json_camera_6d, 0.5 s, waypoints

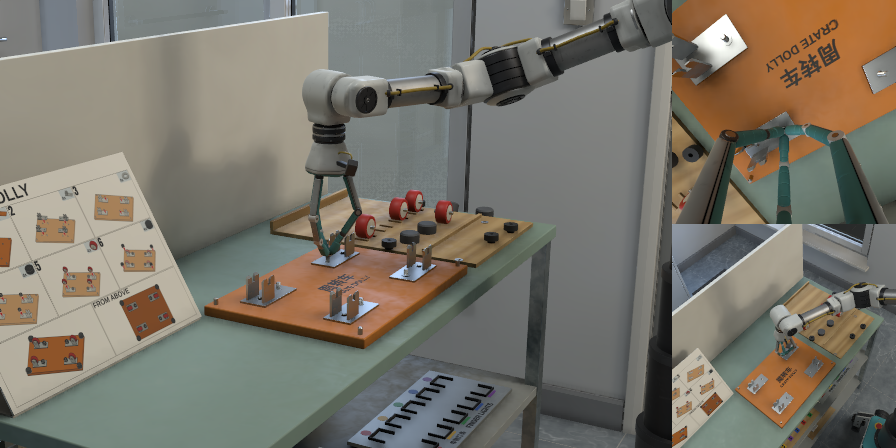R -15 45 1989, -1 96 28, -100 -1 -1, 3, tips 0 -6 199, 8 4 200, -7 4 200. Base. Camera 636, 0 -96 -27
{"arm": {"position": [-0.015, 0.045, 1.989], "rotation": [0.003, 0.277, -0.961, -1.000, -0.008, -0.006], "gripper": 0.003, "thumb": [0.000, -0.006, 0.199], "index": [0.008, 0.004, 0.200], "middle": [-0.007, 0.004, 0.200]}, "base": [0.000, 0.000, 0.000]}

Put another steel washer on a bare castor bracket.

{"arm": {"position": [-0.015, 0.052, 1.992], "rotation": [0.003, 0.278, -0.961, -1.000, -0.009, -0.006], "gripper": 0.000, "thumb": [0.000, 0.001, 0.197], "index": [-0.003, -0.002, 0.196], "middle": [0.003, -0.002, 0.196]}, "base": [0.000, 0.000, 0.000]}
